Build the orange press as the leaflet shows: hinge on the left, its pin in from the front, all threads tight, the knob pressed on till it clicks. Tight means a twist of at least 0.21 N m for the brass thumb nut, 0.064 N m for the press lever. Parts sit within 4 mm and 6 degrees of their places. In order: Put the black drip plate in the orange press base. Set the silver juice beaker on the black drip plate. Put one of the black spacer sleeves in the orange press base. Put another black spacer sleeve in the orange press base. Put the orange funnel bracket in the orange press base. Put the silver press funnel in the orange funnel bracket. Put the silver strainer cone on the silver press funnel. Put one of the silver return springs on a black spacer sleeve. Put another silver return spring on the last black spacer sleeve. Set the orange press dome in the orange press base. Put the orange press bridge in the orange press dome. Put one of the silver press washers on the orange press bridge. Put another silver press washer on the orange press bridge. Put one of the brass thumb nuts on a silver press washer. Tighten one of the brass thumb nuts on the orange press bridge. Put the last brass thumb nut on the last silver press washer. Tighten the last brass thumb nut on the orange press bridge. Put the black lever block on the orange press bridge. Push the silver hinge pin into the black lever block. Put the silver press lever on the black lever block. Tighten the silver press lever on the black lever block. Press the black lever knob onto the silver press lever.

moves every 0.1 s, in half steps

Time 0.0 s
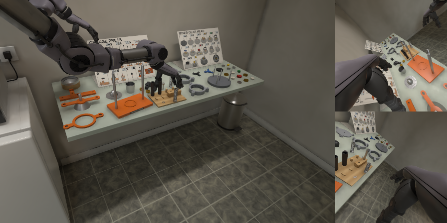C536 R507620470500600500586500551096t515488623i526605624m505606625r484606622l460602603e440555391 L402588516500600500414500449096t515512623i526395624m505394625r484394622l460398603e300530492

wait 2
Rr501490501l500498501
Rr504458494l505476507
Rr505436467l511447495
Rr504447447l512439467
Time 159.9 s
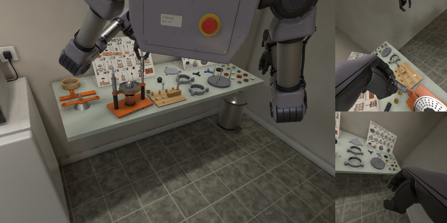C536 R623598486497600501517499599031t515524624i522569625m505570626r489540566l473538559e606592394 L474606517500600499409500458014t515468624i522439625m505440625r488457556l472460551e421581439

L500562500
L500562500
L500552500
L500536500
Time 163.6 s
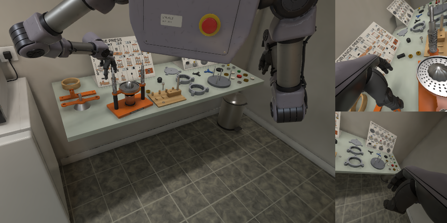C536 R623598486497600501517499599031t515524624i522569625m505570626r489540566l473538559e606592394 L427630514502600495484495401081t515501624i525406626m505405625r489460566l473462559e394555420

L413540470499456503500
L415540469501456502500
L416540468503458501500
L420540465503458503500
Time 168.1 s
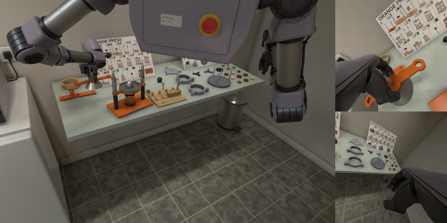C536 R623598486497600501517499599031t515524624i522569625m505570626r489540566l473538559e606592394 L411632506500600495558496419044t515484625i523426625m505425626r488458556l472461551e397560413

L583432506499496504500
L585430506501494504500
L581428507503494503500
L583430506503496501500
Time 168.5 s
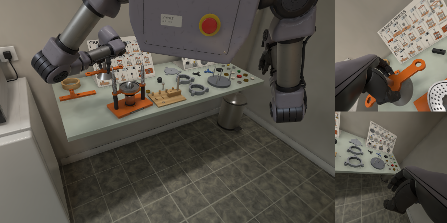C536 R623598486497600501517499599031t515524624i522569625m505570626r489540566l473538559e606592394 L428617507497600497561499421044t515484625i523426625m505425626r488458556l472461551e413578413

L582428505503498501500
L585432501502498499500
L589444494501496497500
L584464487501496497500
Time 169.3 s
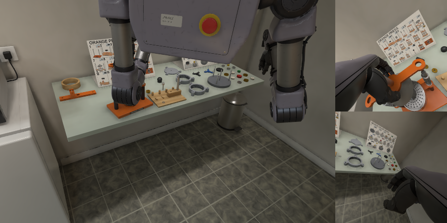C536 R623598486497600501517499599031t515524624i522569625m505570626r489540566l473538559e606592394 L457603503499600500564500423044t515484625i523426625m505425626r488458556l472461551e471597416

hold
hold
L501502502498502501500
L501504502
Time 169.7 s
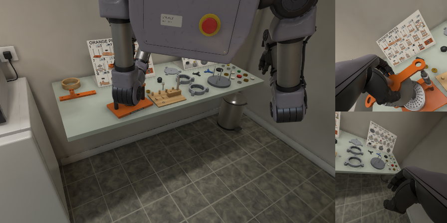C536 R623598486497600501517499599031t515524624i522569625m505570626r489540566l473538559e606592394 L457603503499600499564500423044t515484625i523426625m505425626r488458556l472461551e471597416

L501506504497502503500
L503508501t502470492i499514497r500499500l500499499
L503514501
L500522500
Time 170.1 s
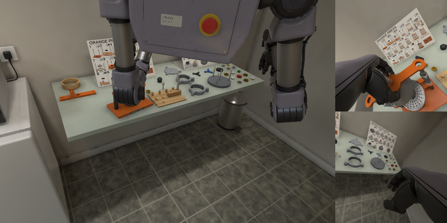C536 R623598486497600501517499599031t515524624i522569625m505570626r489540566l473538559e606592394 L458605504498600498563500423044t515484624i523426625m505425626r488457556l472460551e472597416

L500526500
L500526500
L500522500
L500516500
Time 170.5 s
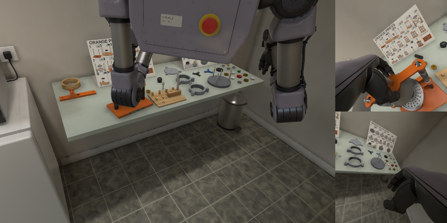C536 R623598486497600501517499599031t515524624i522569625m505570626r489540566l473538559e606592394 L458611504498600498563499423044t515484624i523426625m505425626r488457556l472460550e470597412

L500514500
L500512500
L498510501
L500508500
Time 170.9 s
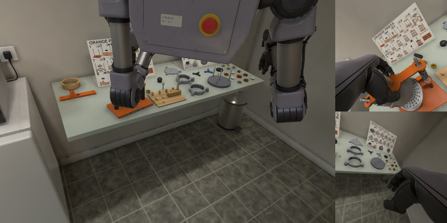C536 R623598486497600501517499599031t515524624i522569625m505570626r489540566l473538559e606592394 L457614504498600498563500423044t515484624i523426625m505425626r488457556l472460550e470597411

L500506500
hold
hold
hold
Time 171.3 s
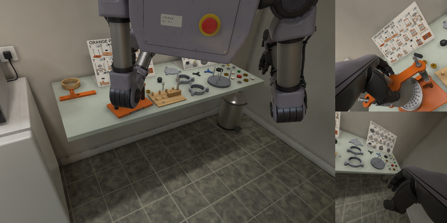C536 R623598486497600501517499599031t515524624i522569625m505570626r489540566l473538559e606592394 L457615504498600498563500423044t515484624i523426625m505425626r488457556l472460550e470597410

L500494500503500501500
L500492500504500501500
L499492498505500496500
L499492498
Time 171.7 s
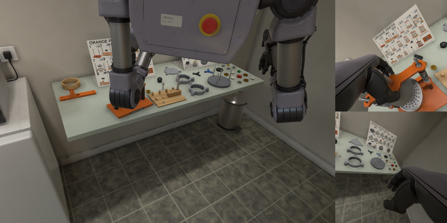C536 R623598486497600501517499599031t515524624i522569625m505570626r489540566l473538559e606592394 L457614504499600500563501423044t515484624i523426625m505425626r488457556l472460550e470597409

L499494498501500497500
L500496500
hold
hold
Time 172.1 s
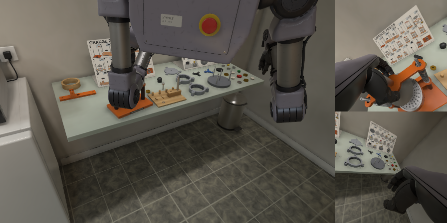C536 R623598486497600501517499599031t515524624i522569625m505570626r489540566l473538559e606592394 L457613503500600501563501423044t515484624i523426625m505425626r488457556l472460550e469597409

L501498502500498500500
L501500502t502470493m500517494
L501502502501498502500
L500504500499500503500
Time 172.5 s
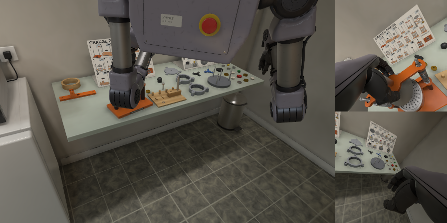C536 R623598486497600501517499599031t515524624i522569625m505570626r489540566l473538559e606592394 L457613504499600501564501424044t514484624i523426625m505425626r488457556l472460550e470597409

L500506500499500503500
L501506502499500503500
L500504500
hold
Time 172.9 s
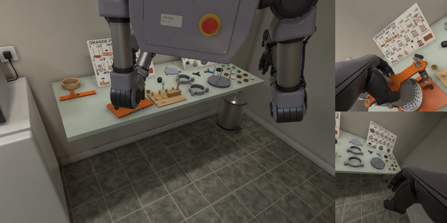C536 R623598486497600501517499599031t515524624i522569625m505570626r489540566l473538559e606592394 L457615504498600500564501423044t514484624i523426625m505425625r488457556l472460550e471597409

hold
hold
L500506500
L500514500
L500518500499500498500
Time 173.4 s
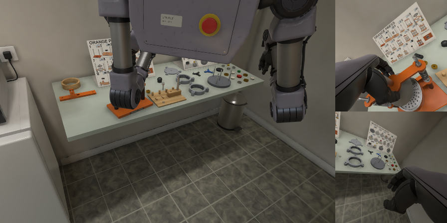C536 R623598486497600501517499599031t515524624i522569625m505570626r489540566l473538559e606592394 L457616504498600500564501423044t514484624i523426625m505425625r488457556l472460550e470597409

L500518500
hold
hold
hold
